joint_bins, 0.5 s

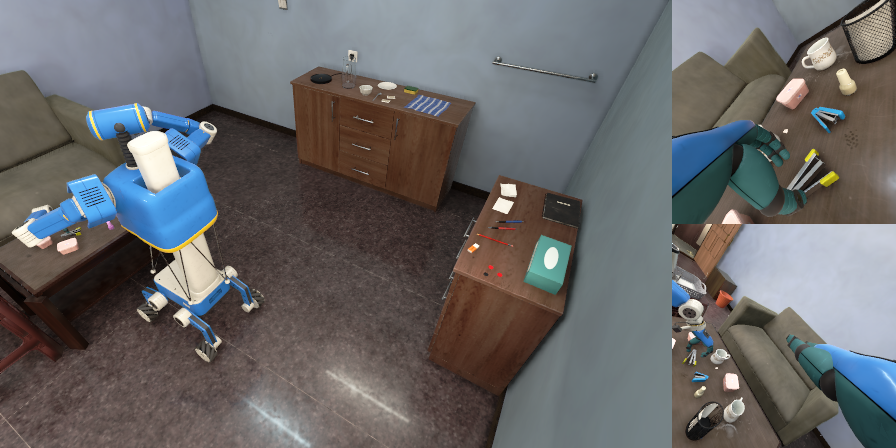R joints 33 72 1 140 71 -80 40, 466 -197 448, 27 11 -96, 88 37 29, 30, tips 55 104 74, 27 144 97, 5 154 102. L joints 49 47 -64 71 73 -34 -4, 664 198 51, 0 0 -100, -82 57 0, 46, tips 15 -16 124, 21 -78 125, 5 -77 125. Torso joints 404. Base. Camera -1355 688 1427, 37 -63 -68, -86 -51 1

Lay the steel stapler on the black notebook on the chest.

128 128 128 128 128 128 128 78 128 128 128 128 128 128 128 128 128 125 123 128 121 129 132 122 123 128 128 128 128 128 128 128 128 128 128 128 128 128
